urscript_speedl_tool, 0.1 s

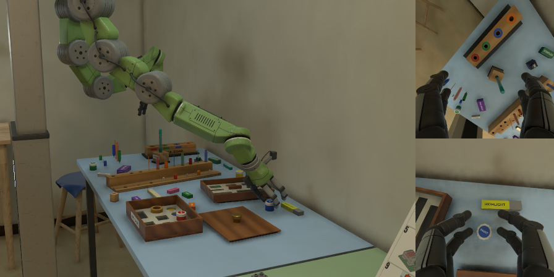R 217 530 1518, 50 82 29, 51 0 -86, 46, tips 18 -31 147, 18 31 147, -18 31 147, -18 -31 147. L -231 363 2168, 0 100 0, 91 0 -41, 126, tips 18 74 147, 18 -74 147, -18 -74 147, -18 74 147. Base. Camera 572, 0 21 98, 100 -1 0

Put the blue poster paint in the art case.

speedl(in_tool([0.000, 0.000, 0.000, 0.00, 0.00, 0.00]), a=5) # right
rq_move(185) # right
set_thumb([0.000, 0.091, 0.000]) # right
set_index([0.000, -0.091, 0.001]) # right
set_middle([0.000, -0.101, 0.001]) # right
set_ring([0.000, 0.081, 0.001]) # right
speedl(in_tool([0.000, 0.000, 0.000, 0.00, 0.00, 0.00]), a=5) # left
rq_move(0) # left
set_thumb([0.000, 0.000, 0.000]) # left
set_index([0.000, 0.000, 0.000]) # left
set_middle([0.000, 0.000, 0.000]) # left
set_ring([0.000, 0.000, 0.000]) # left
set_base([0.000, 0.000, 0.00])
